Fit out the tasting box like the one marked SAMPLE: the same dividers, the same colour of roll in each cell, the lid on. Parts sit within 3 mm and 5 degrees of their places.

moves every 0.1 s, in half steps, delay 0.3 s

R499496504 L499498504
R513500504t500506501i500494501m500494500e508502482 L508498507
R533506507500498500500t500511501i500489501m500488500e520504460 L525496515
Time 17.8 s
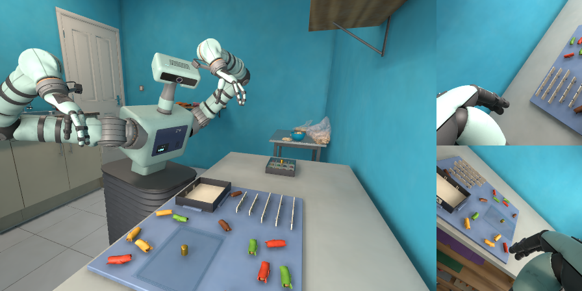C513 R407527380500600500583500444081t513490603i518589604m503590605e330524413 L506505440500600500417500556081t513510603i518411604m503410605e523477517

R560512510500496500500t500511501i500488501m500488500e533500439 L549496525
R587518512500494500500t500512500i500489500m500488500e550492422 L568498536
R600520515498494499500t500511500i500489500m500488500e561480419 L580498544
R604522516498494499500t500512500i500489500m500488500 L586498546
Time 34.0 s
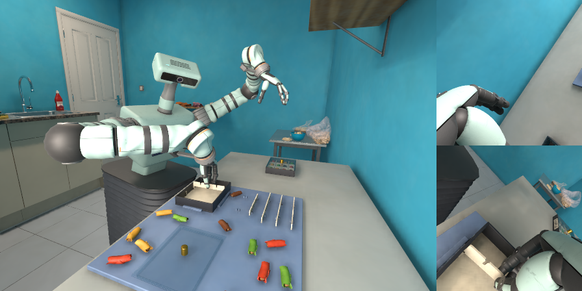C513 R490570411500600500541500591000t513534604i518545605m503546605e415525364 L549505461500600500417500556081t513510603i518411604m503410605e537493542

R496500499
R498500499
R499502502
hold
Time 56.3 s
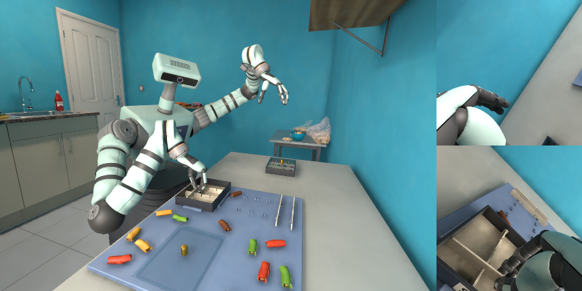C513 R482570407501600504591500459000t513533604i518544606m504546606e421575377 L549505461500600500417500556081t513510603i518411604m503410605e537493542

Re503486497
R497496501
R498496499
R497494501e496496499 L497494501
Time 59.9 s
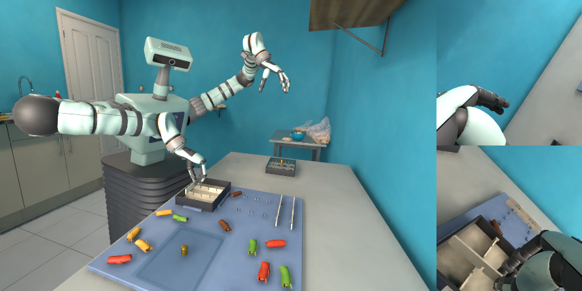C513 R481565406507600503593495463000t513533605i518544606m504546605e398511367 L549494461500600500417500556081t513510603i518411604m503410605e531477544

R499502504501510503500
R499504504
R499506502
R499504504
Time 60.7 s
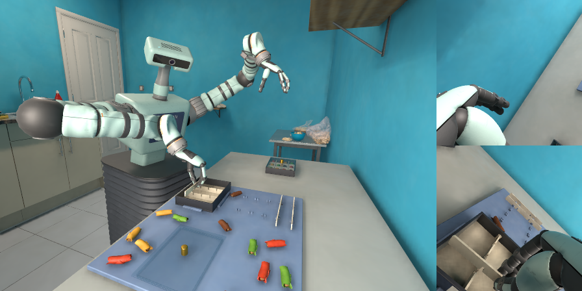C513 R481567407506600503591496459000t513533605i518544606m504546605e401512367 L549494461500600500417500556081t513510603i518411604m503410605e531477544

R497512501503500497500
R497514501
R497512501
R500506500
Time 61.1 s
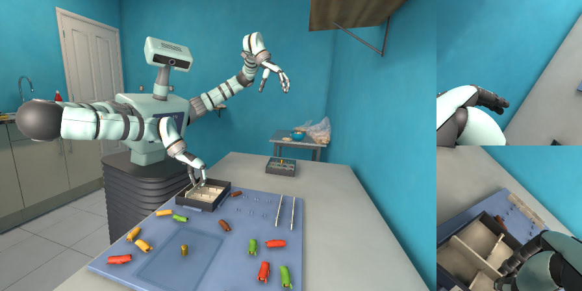C513 R481570407507600506591497459000t512533605i518544606m504546605e400514367 L549494461500600500417500556081t513510603i518411604m503410605e531477544

R499500502
hold
hold
R499500502
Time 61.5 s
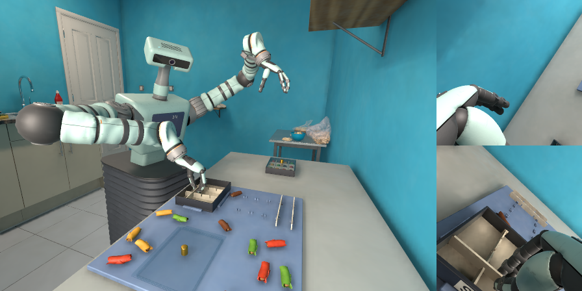C513 R481572407507600507591497459000t512533605i518544606m504546605e400515367 L549494461500600500417500556081t513510603i518411604m503410605e531477544

R500504500t501503499i500497499
Rt500501500i500499500m500499500
R497500501t500499500i500501500m500501500
Rt500499500i500501500m500502500
Rt500498500i500502500m500503500
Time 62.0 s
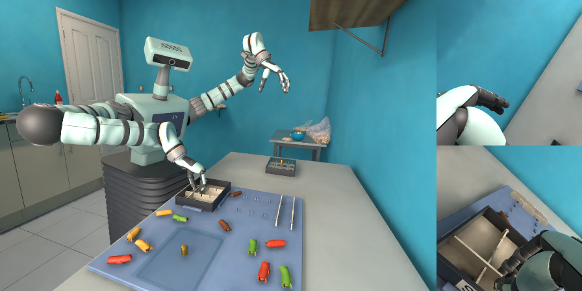C513 R481573407507600507591496459000t513533605i518544606m504546605e400516367 L549494461500600500417500556081t513510603i518411604m503410605e531477544

R499498502t500497500i500503500m500503500
R499494502t500495500i500507500m500505500
R499480502
R504462499t500499500i500502500m500501500
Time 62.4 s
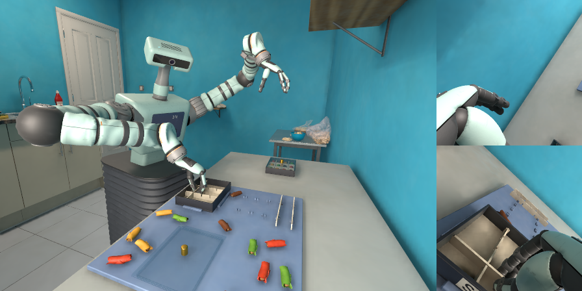C513 R481573407507600507591496459003t512531605i518546606m504548605e400516367 L549494461500600500417500556081t513510603i518411604m503410605e531477544

R529456491t500499500i500502500m500501500
R555462481499498502500
R577476471497498503500e557500500
R589490467497498503500e570508505
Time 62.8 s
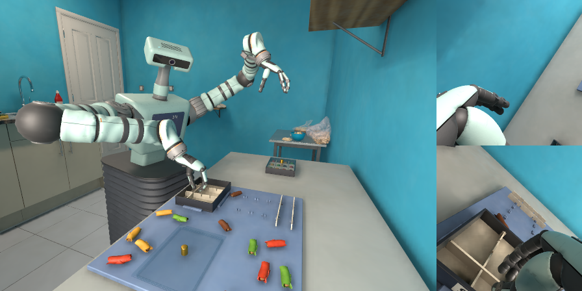C513 R483568406507600506591496459011t512527605i518551606m504551605e401513367 L549494461500600500417500556081t513510603i518411604m503410605e531477544

R594496466497498503500e573514508
R592498466496498501500
R592498466496498501500
R592496464496498501500
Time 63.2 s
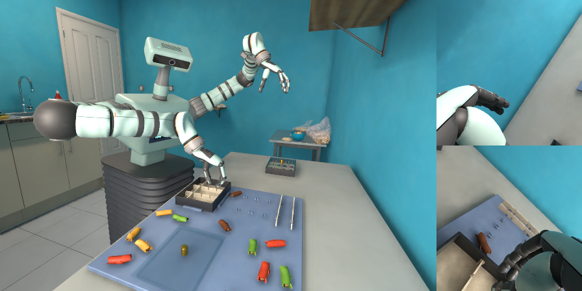C513 R500564400504600505592499461013t512527605i518553606m504552605e415514368 L549494461500600500417500556081t513510603i518411604m503410605e531477544

R592496464496498501500
R592498466496498501500
R584502469496498501500
R570504473496498501500
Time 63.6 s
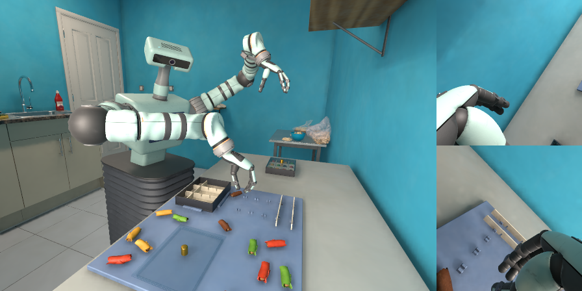C513 R521564392501600503593500462013t512527605i518553606m504552605e431517372 L549494461500600500417500556081t513510603i518411604m503410605e531477544

R549508479
R530510487
R513506494
hold
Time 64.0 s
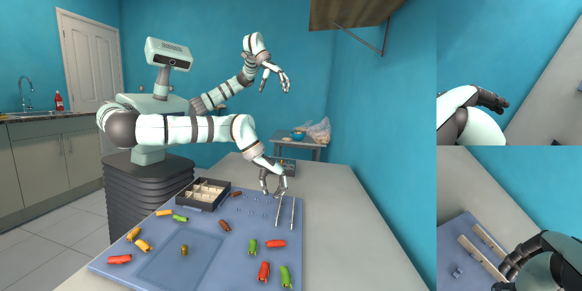C513 R538565385499600501593501464013t512527605i518553606m504552605e444520379 L549494461500600500417500556081t513510603i518411604m503410605e531477544

R497498501498500499500
L497496501
R497500503
R497516501
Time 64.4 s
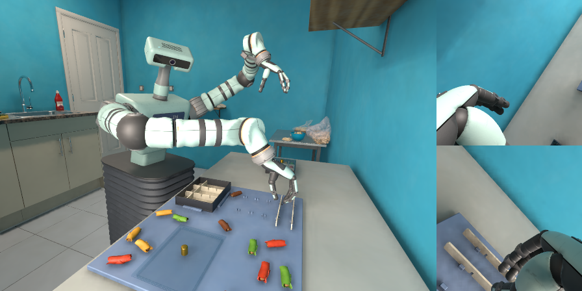C513 R541567384500600501593500464013t512527605i518553606m504552605e445521380 L549494461500600500417500556081t513510603i518411604m503410605e531477544

R497530501t500504500i500495500m500497500
R497528501t500506500i500493500m500495500
R497518501i500493499m500495500
R497510501t500506500i500492499m500495500
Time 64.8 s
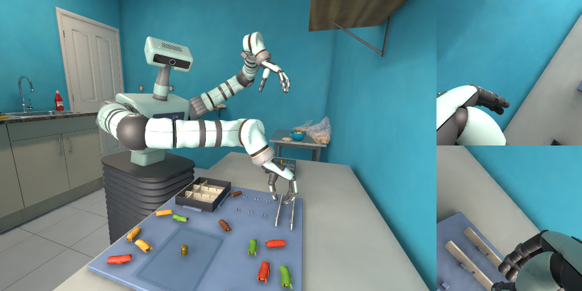C513 R541569384500600500593500464013t512527605i518553606m504552605e445523380 L549494461500600500417500556081t513510603i518411604m503410605e531477544

Rt500505500m500495500
Rt500501500i500499500m500495500
Rt501505498i499497498m500499499
Rt501507497i499496498
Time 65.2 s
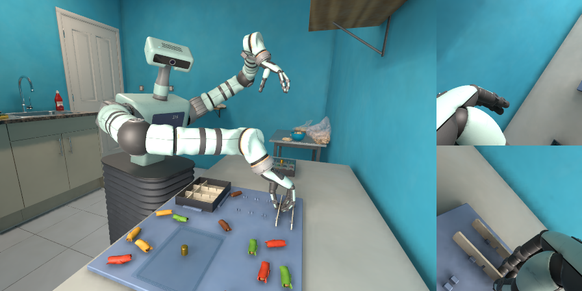C513 R541574384500600500593500464000t512533605i518545606m504546605e445525381 L549494461500600500417500556081t513510603i518411604m503410605e531477544

R497494501
R496478501t501508498i500494499m500498499
R490460503m500497499
R463452515e476470483
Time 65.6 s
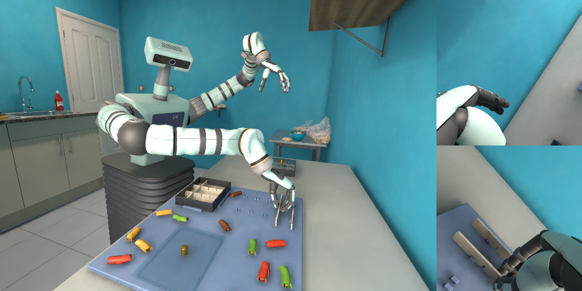C513 R541574384500600500593500464000t512533605i517545605m504546605e445525381 L549494461500600500417500556081t513510603i518411604m503410605e531477544

R434454526498500499500e453464469
R413470534
R403488537
R401494538
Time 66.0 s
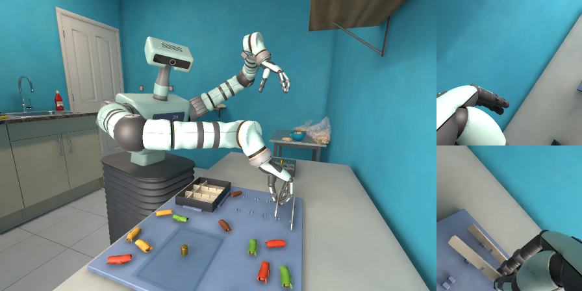C513 R536566386500600500593500464000t512533605i518544606m503545605e439518376 L549494461500600500417500556081t513510603i518411604m503410605e531477544

R398498539
R397498541499500504500
R400498540
R408500536
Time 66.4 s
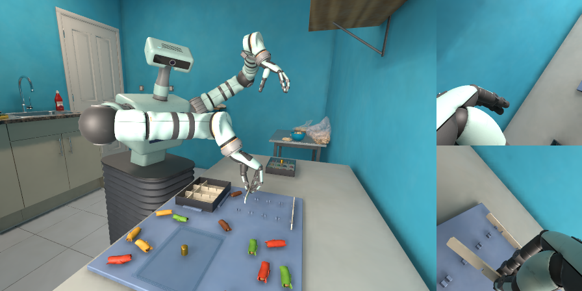C513 R516563393501600499593499464000t512533605i518544606m503545605e423515370 L549494461500600500417500556081t513510603i518411604m503410605e531477544

R417502533
R439504526
R461504516
R480502508
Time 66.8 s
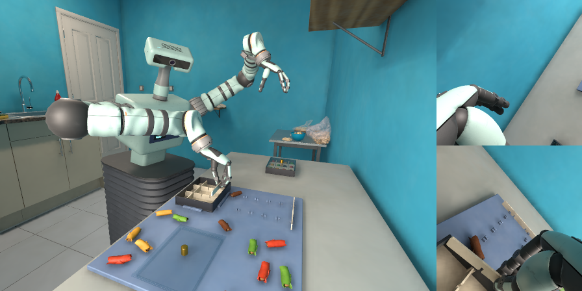C513 R495564401500600498593499464000t512533605i518544606m503545605e410511368 L549494461500600500417500556081t513510603i518411604m503410605e531477544

R492500504
hold
hold
R499498502503504499500
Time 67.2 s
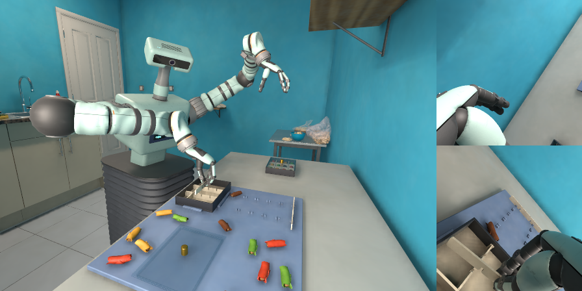C513 R488565404500600498593500464000t512533605i518544606m503545605e407511367 L549494461500600500417500556081t513510603i518411604m503410605e532477544

R499498502504508495500
R497500501507510492500
R497500501507510492500
R499502502
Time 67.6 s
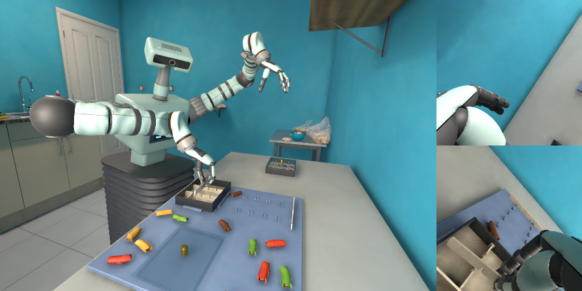C513 R488565404501600500592499461000t512533605i518544606m503545605e407511367 L549494461500600500417500556081t513510603i518411604m503410605e531477544

R499506502
R501504504
R500502506
R500502506503500499500
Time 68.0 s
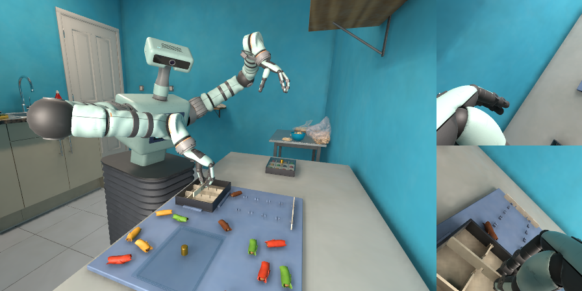C513 R488566404505600503590497457000t512533605i518544606m503545605e406513367 L549494461500600500417500556081t513510603i518411604m503410605e531477544

R499504502503500497500
R498508499503500497500
R497512501504500499500
R497512501
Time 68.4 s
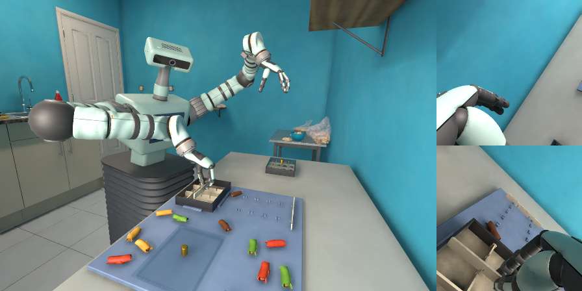C513 R488568405506600504590497457000t512533605i518544606m503545605e406514367 L549494461500600500417500556081t513510603i518411604m503410605e531477544

R498512499
hold
R499500502
hold
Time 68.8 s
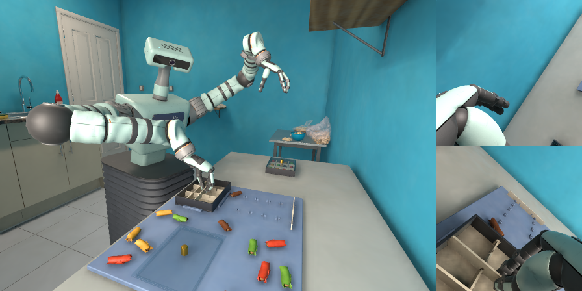C513 R488571404506600506590497457000t512533605i518544606m503545605e405515367 L549494461500600500417500556081t513510603i518411604m503410605e531477544

hold
R497500501
R497502501t501506498i499496499m500499500
R499502502t500502500i500499500
R499500502t500499500i500501500m500501500
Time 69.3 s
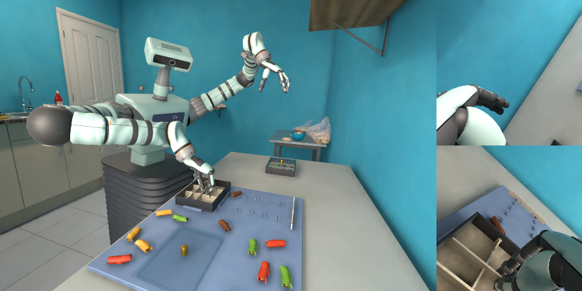C513 R488572404506600506590497457000t512533605i518544606m503545605e405516367 L549494461500600500417500556081t513510603i518411604m503410605e531477544

Rt500499500
Rt500498499i500502500m500502499
Rt500498500i500503501m500503500
R499496502t500495500i500507500m500506500
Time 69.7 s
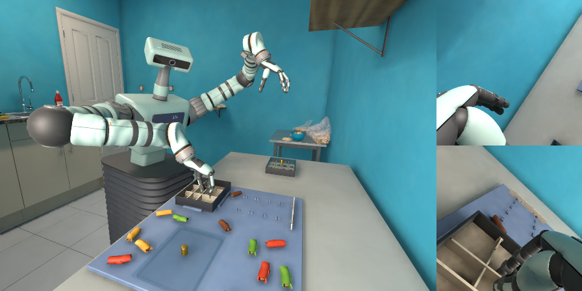C513 R488572404506600506590497457001t512532605i518545606m503546606e405516367 L549494461500600500417500556081t513510603i518411604m503410605e531477544

R499480502i500507499
R504462499t501500500i500501499m500499500
R529456489498498499500t501498499i500503499m500501500e521476505
R558460477497498501500
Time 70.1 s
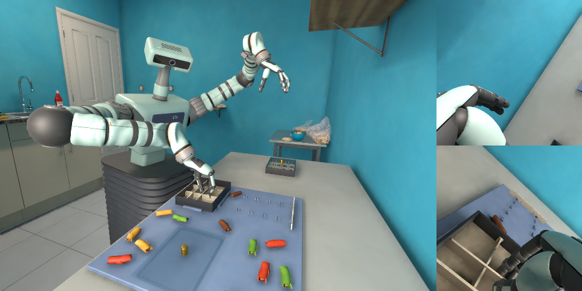C513 R488571404506600506590497457010t512528605i518549606m503551605e405516367 L549494461500600500417500556081t513510603i518411604m503410605e532477544

R582476471497498503500
R594490466497496503500t500499500
R594496464497496501500
R594496464496496501500
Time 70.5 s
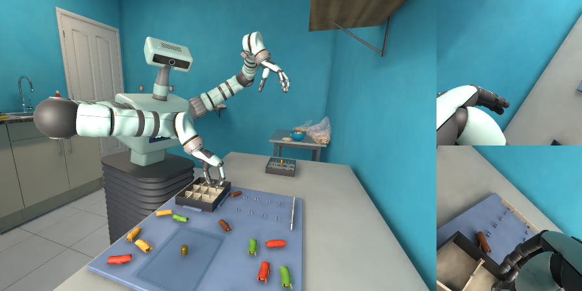C513 R500564400504600505591498458013t513527604i518552605m503552605e413512368 L549494461500600500417500556081t513510603i518411604m503410605e531477544

R594498464496496501500
R594498464
R594496464496498499500
R592498464494496500500
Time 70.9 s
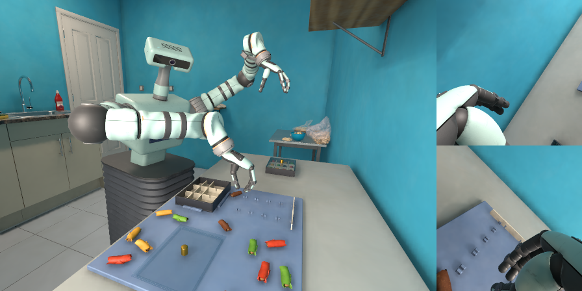C513 R521564392502600504592500461014t513526605i518552605m503552605e429516372 L549494461500600500417500556081t513510603i518411604m503410605e531477544

R587502466496496501500
R575506471496498501500
R551510481
R529512489
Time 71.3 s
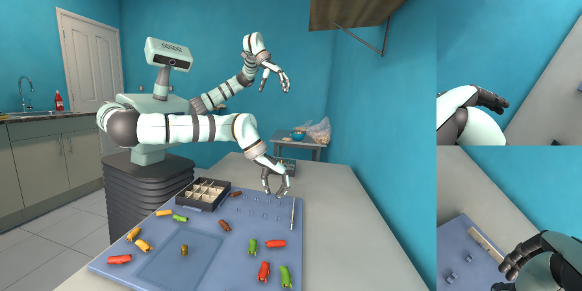C513 R541564384500600502593501463014t513526605i518552605m503552605e445519380 L549494461500600500417500556081t513510603i518411604m503410605e531477544

R513508494497498497500
hold
hold
hold
